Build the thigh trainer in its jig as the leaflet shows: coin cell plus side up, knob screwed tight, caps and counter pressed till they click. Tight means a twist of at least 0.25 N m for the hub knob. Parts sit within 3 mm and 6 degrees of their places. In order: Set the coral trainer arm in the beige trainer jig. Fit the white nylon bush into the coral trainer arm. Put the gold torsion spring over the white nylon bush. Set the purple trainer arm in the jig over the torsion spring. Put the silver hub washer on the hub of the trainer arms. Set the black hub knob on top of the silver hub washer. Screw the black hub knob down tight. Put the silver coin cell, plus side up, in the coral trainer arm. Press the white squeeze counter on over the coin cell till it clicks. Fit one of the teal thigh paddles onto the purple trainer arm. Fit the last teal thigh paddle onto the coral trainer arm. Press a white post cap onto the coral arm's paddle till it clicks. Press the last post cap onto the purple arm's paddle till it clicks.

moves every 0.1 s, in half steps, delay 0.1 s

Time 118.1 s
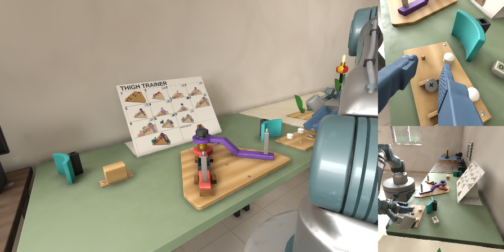C517 R611570435420560491499513599038e609490373

hold
hold
hold
R496496497
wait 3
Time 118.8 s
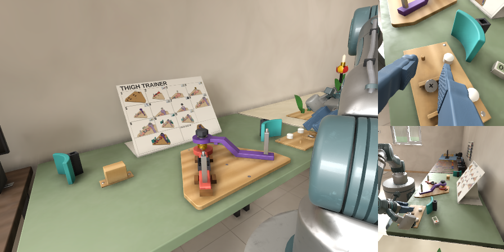C517 R611570435421560492500513599038e609490373

R504512501507500487489
R510526502513498476500
R506532501510498480500
R502532498
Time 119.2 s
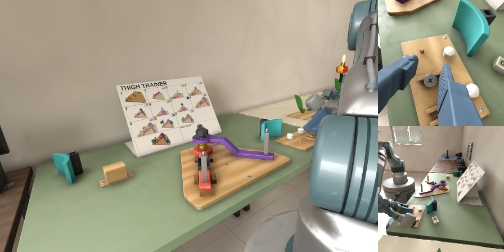C517 R612574435427568494500508600032e608487372

R500520498
R501506496
hold
R501500496502500498496
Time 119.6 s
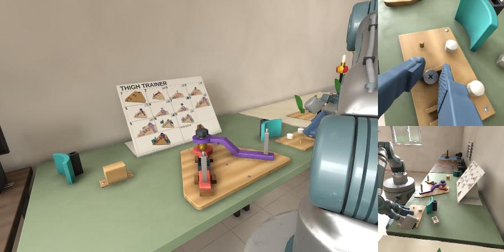C517 R612578435428569495500508600027e607487372

hold
hold
hold
R500500500502500500493
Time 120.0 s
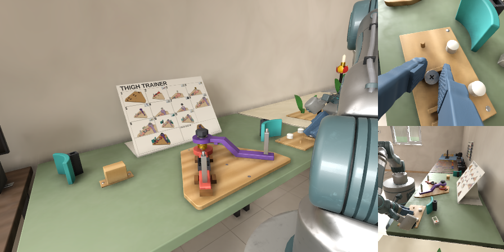C517 R612578435429570495500508600024e607487372

hold
hold
hold
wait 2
R496468499
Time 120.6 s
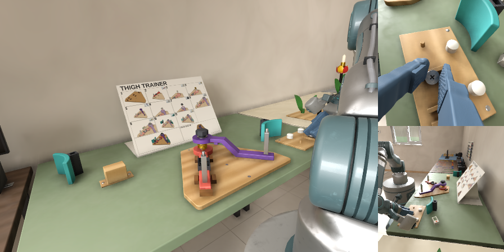C517 R612578435428570495500507600021e607487372

R486436497502496498500
R459412492507488493500
R427414488512480490500
R403430483514474489500
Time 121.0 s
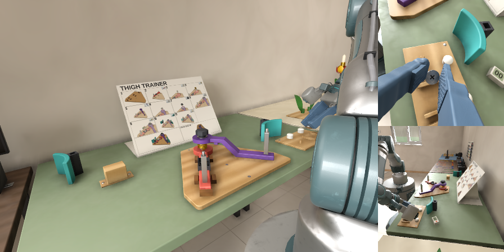C517 R607565434431572494495504600021e603479369

R390450476514470489500
R383468471516468489500
R382476467516466489500
R383484463516466491500
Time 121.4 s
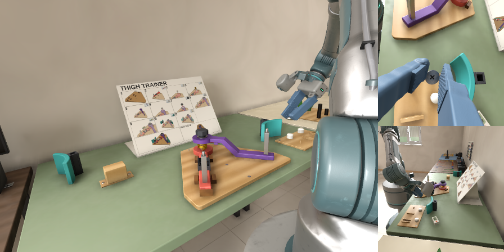C517 R584556429439579489473493596021e586462363

R384488459516466491500
R385490455516464493500
R383492451516464493500
R386496447516464493500
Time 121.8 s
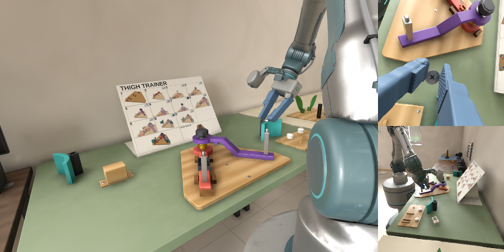C517 R560554420448584484449485585021e571451355

R389498443515462495500
R392498440515460497500
R392500436515460497500
R393502430515460497500
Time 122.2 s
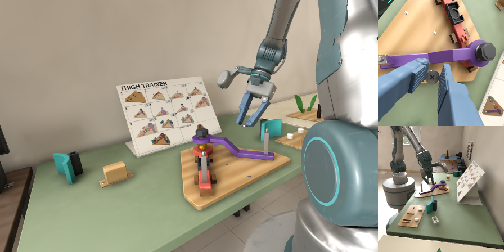C517 R537554408457588480427479565021e558444345

R396504427515458497500
R401508423516458499500
R406514420516458499500
R414524420514458501500
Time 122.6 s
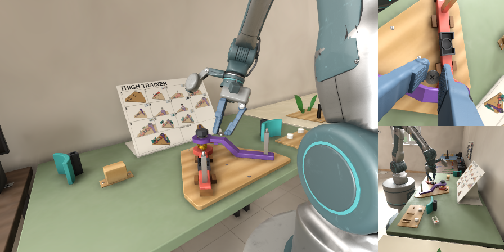C517 R516556393466592479410475537021e549439333

R424536428512462500500
R452544452508474502500
R478546475504488503500
R495530493
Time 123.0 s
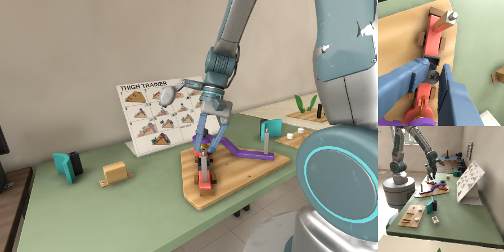C517 R503564380471594479404474512021e544438328

R500510498500500500500
hold
hold
hold
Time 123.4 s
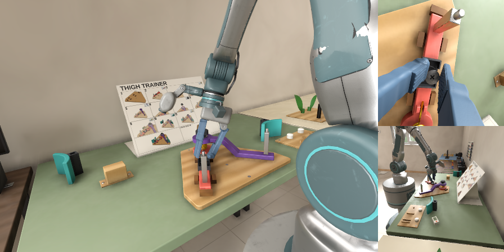C517 R503567379471593479404473512021e543439330

hold
hold
R502500500
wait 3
R500502498504500501500
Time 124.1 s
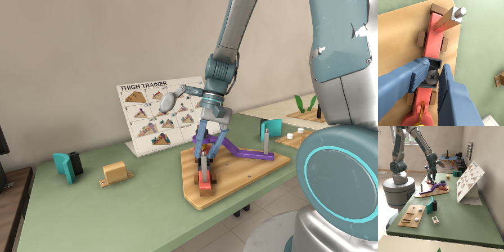C517 R503568380471593479404473512021e543439331

R500510498504500499500
R500518498
R500520498
R502514498502502500500
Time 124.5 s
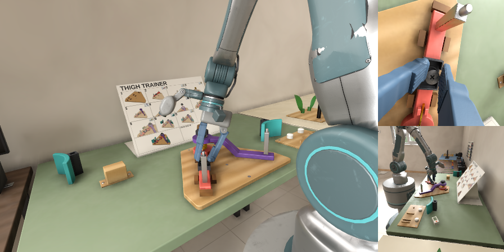C517 R503571380472594480404474512021e542439332

R502504498
hold
hold
R498498500498498500500
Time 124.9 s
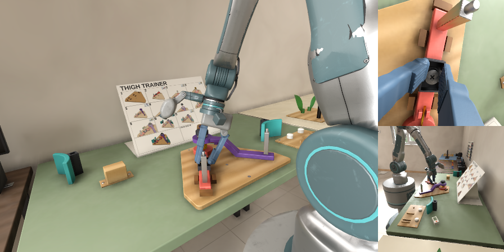C517 R503572380472594481404473512021e542439333

R498498498498498498500
hold
hold
hold
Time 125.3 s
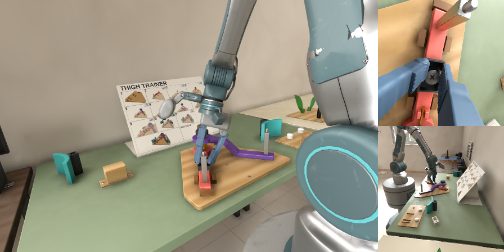C517 R503572380473594480404475511021e541440333

hold
R500498500500500500510
R500498500500500500504
R500496498
R503496496
R502484498
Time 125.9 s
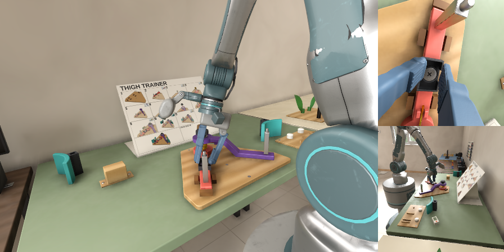C517 R502572380473594480404475512025e541440333

R500466498
R500464498
R500478498
hold
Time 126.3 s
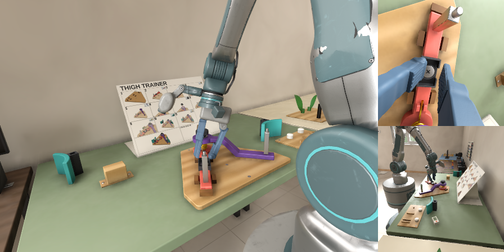C517 R503567380473594481404475512025e543438329

hold
hold
R510474510504504501500
R526452525512510502522
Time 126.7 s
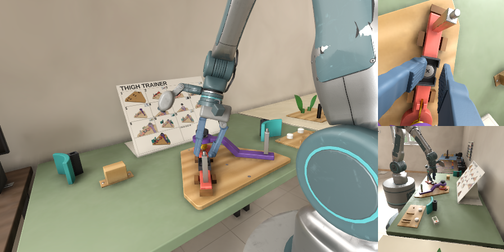C517 R503566380473594480404475512025e543438329

R551448553522518504500
R571458575530524504500
R582470592532524502500
R588478593533524498500
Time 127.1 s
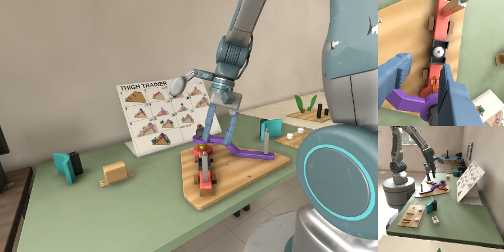C517 R512557390469595497407470519047e548436320

R589486595532524494500
R590490593528522491500
R590494593525520489500
R592494592521518486500
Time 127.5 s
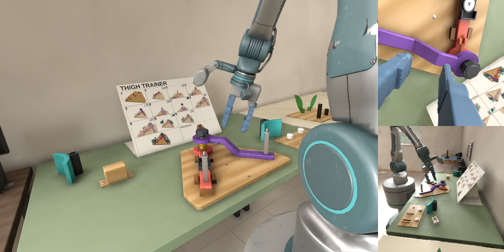C517 R530554410472594522410467527047e552436320

R590496591519516485500
R590498591515514485500
R590502589511512484500
R590502589507512483500
